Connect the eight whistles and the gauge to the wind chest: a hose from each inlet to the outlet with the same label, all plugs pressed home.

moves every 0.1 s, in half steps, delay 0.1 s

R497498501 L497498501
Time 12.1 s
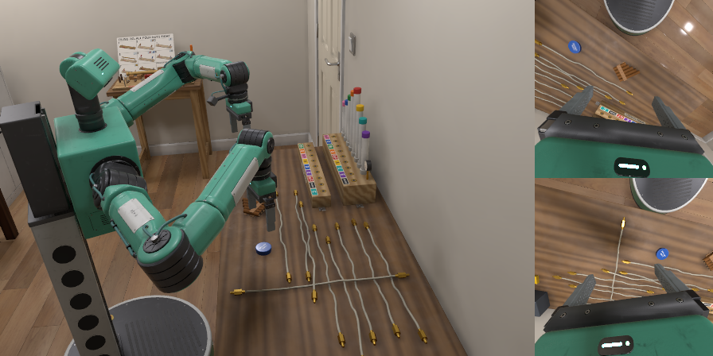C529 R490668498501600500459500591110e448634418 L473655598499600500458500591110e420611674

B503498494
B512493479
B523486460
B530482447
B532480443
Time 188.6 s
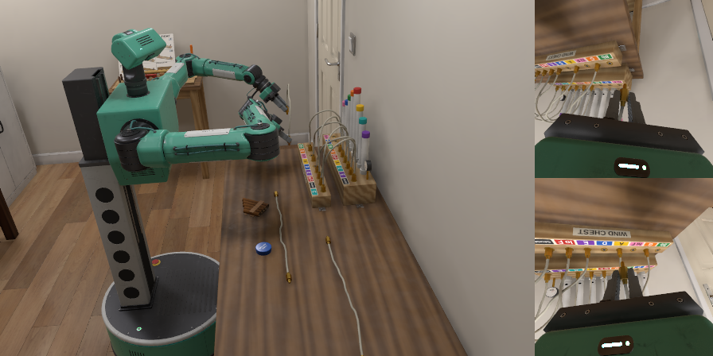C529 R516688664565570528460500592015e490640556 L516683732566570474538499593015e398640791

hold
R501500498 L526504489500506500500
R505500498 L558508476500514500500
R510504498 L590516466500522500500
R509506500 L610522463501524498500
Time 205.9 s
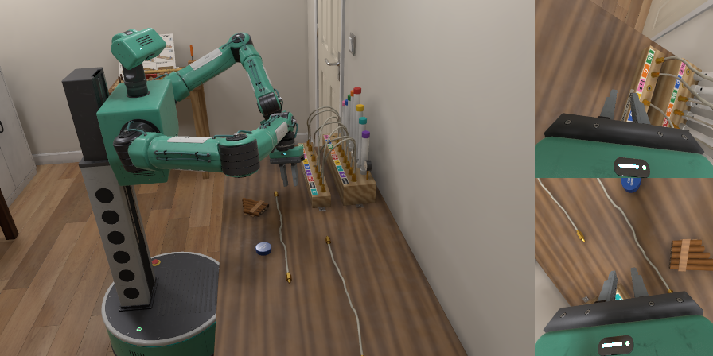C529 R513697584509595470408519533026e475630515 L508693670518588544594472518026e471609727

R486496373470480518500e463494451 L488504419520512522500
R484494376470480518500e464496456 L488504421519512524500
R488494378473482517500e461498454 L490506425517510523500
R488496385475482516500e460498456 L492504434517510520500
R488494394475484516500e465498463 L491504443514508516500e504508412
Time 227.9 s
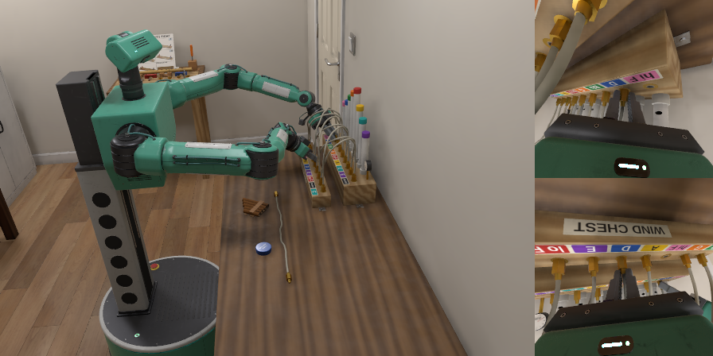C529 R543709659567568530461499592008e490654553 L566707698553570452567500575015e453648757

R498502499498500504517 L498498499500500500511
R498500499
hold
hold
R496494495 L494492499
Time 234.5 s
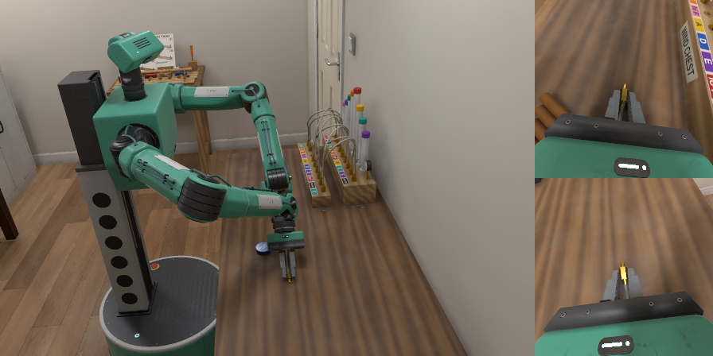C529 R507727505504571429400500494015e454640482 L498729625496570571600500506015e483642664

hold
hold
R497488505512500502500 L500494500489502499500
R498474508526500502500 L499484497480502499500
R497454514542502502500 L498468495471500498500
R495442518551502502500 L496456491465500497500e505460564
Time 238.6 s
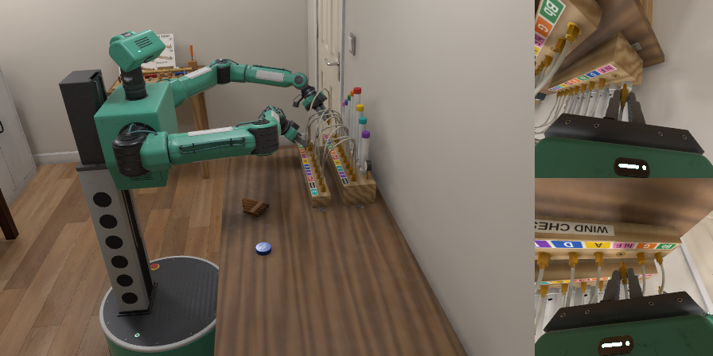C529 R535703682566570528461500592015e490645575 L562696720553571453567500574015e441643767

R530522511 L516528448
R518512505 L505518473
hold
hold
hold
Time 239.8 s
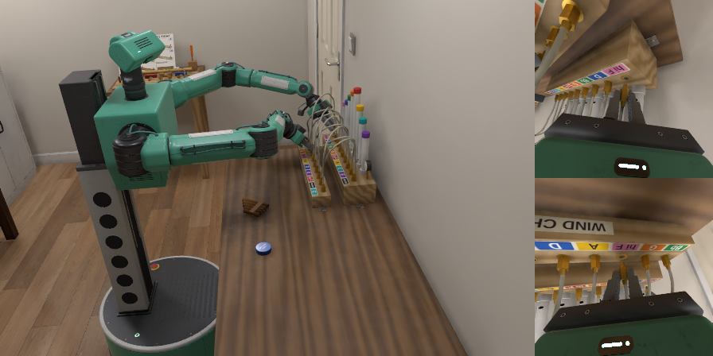C529 R540707683566570528461500592015e489649578 L566701710553571453567499574015e448646761

R498504499502500501500 L498504499497500496500
R500510500503500499500 L498512499496500495500
R500512500 L498514499
R498510499 L498508499498500499500
R497506496 L497506496
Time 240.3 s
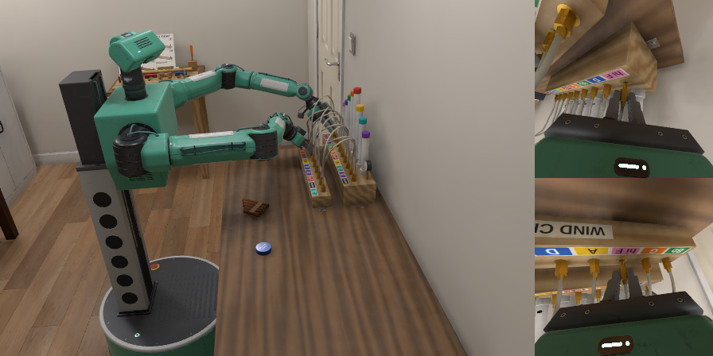C529 R541710684566570528461500592015e489651578 L566704711554569452567500574015e448648762

R497506496 L496506498
R496508498499500502500 L498508499502500501500
R498512499 L498512499
R498512499 L499512497
hold
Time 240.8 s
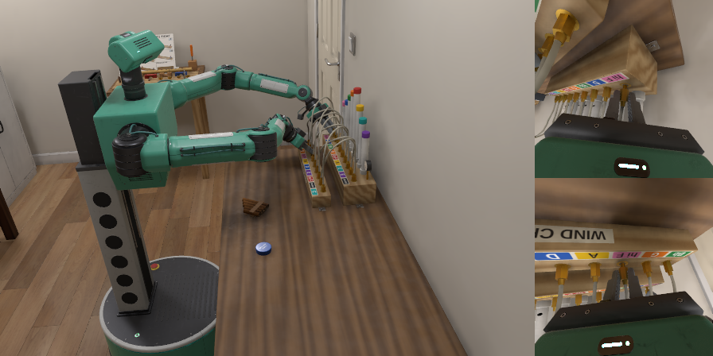C529 R540711683566570528461500592015e489652578 L565705711554569452567500574015e448649762

hold
R498520499499500506500e499504506 L499522497503500504500e510500490
R496530498 L498532499504500505500
R496532498499500506500 L498538499506500506500
R496538498496500507500 L498542499
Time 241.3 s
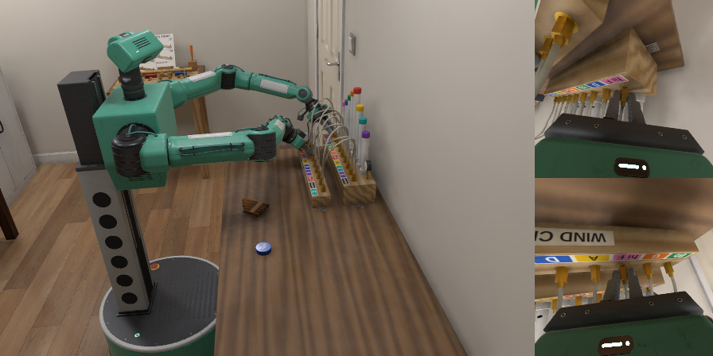C529 R540712683566569529461499592015e489652579 L565706711555569452567499575015e448649761

L498542499
L498542499
R500532500
R500532500
R500528500 L498536499
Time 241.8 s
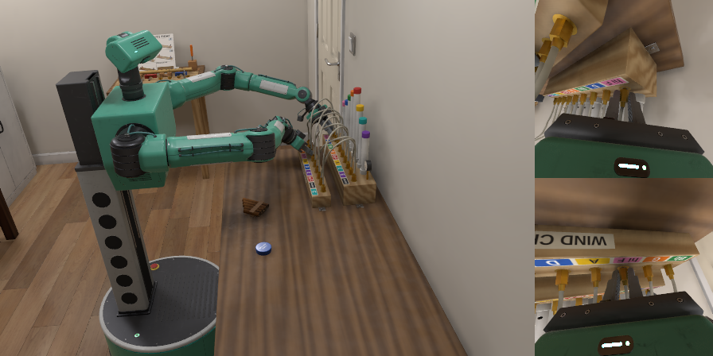C529 R540713683566570528461500592015e489653579 L565707711555568452567498575015e448650761

R500518500500498504500 L498524499502502505500
R500506500502498501500 L499510497498502504500
R502500501500500500500 L499504497499500502500
R502498501500500500510 L499500497502500501510
R502496501501500498509 L499498497502500501509
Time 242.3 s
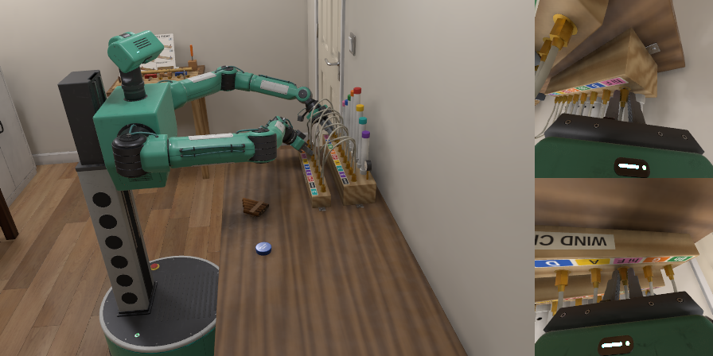C529 R540714683566570528461500592017e489653578 L565707711554568451567500574015e448650762

hold
R495494497
R495492497 L495492497
R498482499 L497482496
R504470500 L503472495
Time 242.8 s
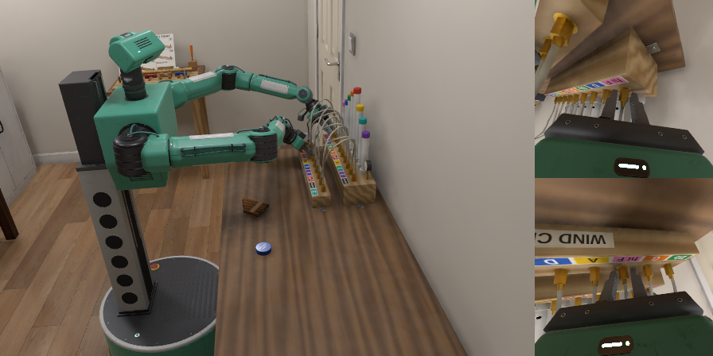C529 R541713684566569529461499592024e489653578 L566706711554569451567500574024e448649762

R506470501e500484504 L504470493
R506478501e499484506 L505478491
Re499496506
R501496498500500500483 L500496496500500500483e511496492
R499500497
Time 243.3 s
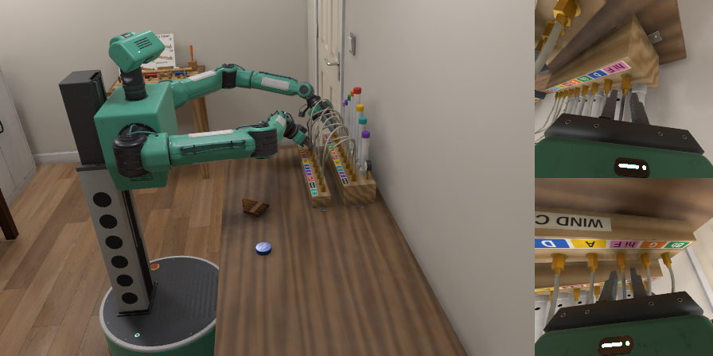C529 R542708684566569529461499592022e489649579 L567702709554569451567500574024e449647761

hold
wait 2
R496504498500500500500 L498502499
R496510498499500502500 L498508499502500501500
R496518498 L498518499
R496528498498500504500 L498526499503500504500
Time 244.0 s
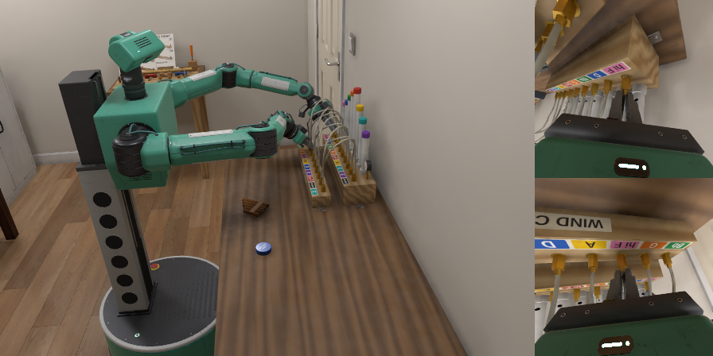C529 R542708684566569529461499592007e489649579 L567702709554569451567500574008e449647761

R498536499497500505500 L498536499
R498540499 L498544499503500506500
R498544499498500508500 L498550499
R498548499 L498554499
R498548499 L499554502
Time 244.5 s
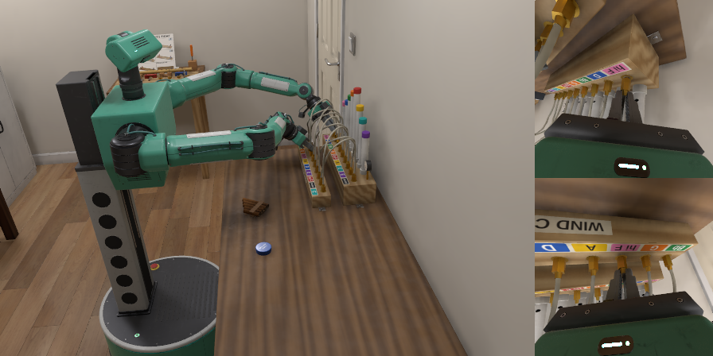C529 R542709684566569529461499592008e489651580 L567702709555568452567499574008e450648760

R496548498
L497548501504500509500
hold
hold
R498530499496500507500 L498530499502502505500
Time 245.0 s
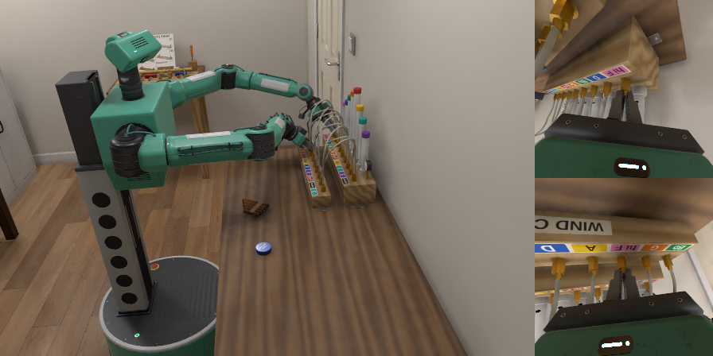C529 R542709684567569529461499592008e489652580 L567703709555568452566499575008e450649760

R498514499498500504500 L498514499500502504500
R498506499 L498506499
R498502499498500504518e500490504 L498500499501500503518
R498500499e500492504 Le502494496
hold
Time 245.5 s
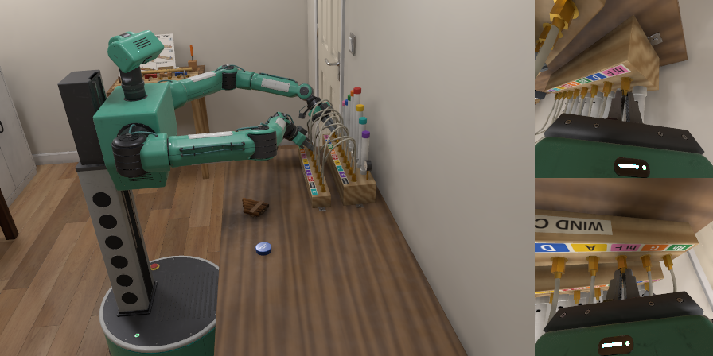C529 R542709684567569528461500592016e489651579 L567703709554568451567500574019e449649761

hold
R494494494 L491494500502500501500
R489488494 L477492517504498502500
R481482492 L465490536507496504500
R473472488 L472488553513482500500
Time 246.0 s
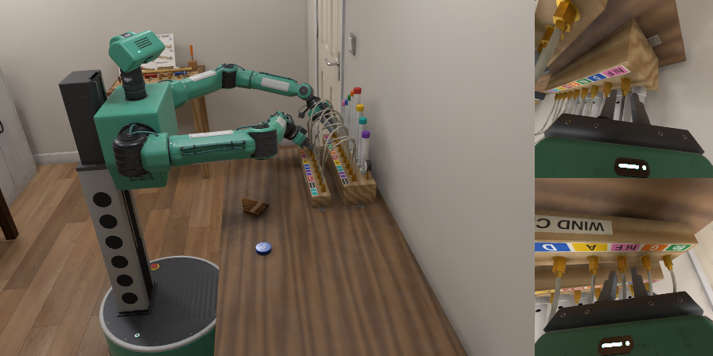C529 R542708684566570528461500592026e489649579 L566703711554569452567500575026e447647762

R465466484 L488488561518468496500e479452514
R465462481e506474480 L498490567523458494500e486442506
R463462480 L501490571526454493500e493450501
R463460480500502500500 L499490574526452493500e496462498
R461462479500504500500 L496488580525454491500e499474497
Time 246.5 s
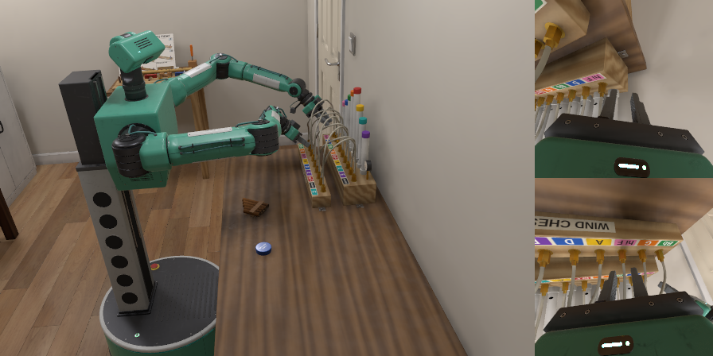C529 R534700680566569528461500592026e490643573 L562700727565573481544485589026e441635766

R460460477500508500500 L489478589529472493500e488480505
R459456474499512502500 L474468592529492497500
R457454470499514502500 L440460559512506502500
R454454467499518502500 L407456509491512504500
R452454463500520500500 L388450477479514505500
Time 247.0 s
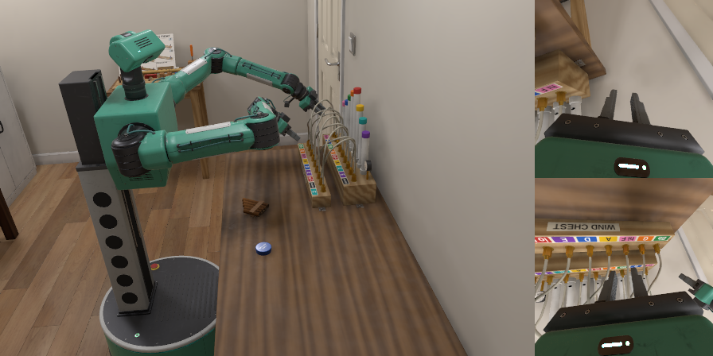C529 R524690675568570523468499595026e490636570 L557695748569572508526465590026e432630771

R453454464498520499500 L386450467476514503500e393514543
R455456465497520501500 L385452464473516504500e395518535
R459458467499520502500 L388452463473516504500
R463464471499518502500 L390454464472514506500
R470470475499514502500e495478504 L396456465475514505500
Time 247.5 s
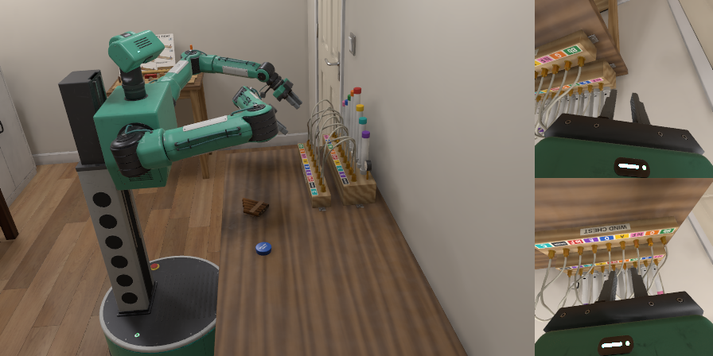C529 R512678666570570510486500599026e489629569 L528682741567573485538484591026e404635782

R478476482498510499500 L417464472480512503500
R484484487500508500500 L442474481486508501500
R490492493 L470486489492504502500
R496496495500502500500
R499498497
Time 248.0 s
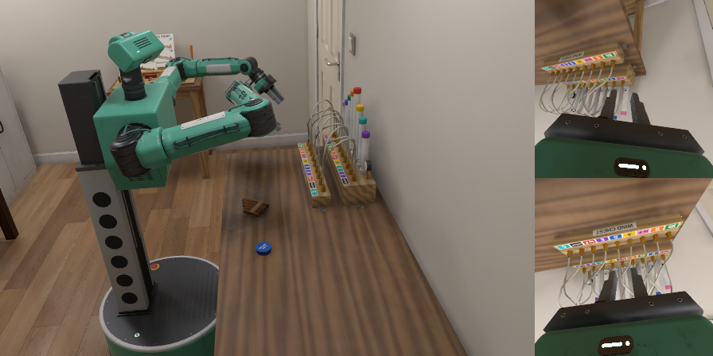C529 R507673662570571504494500600026e488625569 L510674735563571468545500589026e388643784

hold
hold
hold
hold
hold
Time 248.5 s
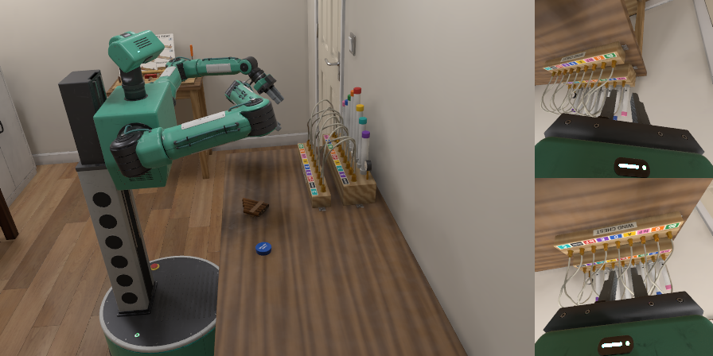C529 R507673662571571504495500600026e488625569 L510674735563571468545500589026e388643784

hold
hold
hold
hold
hold
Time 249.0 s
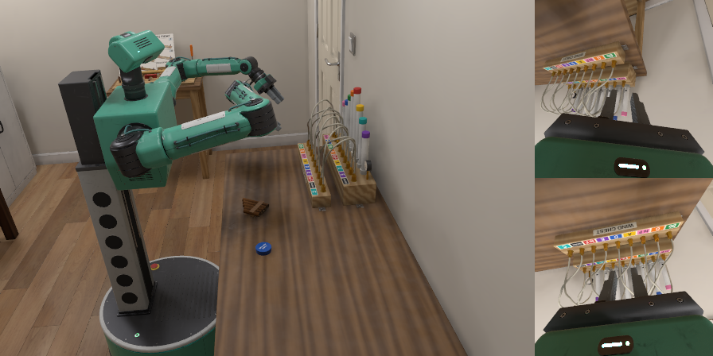C529 R507673662571571504495500600026e488625569 L510674735563571468545500589026e388643784

done
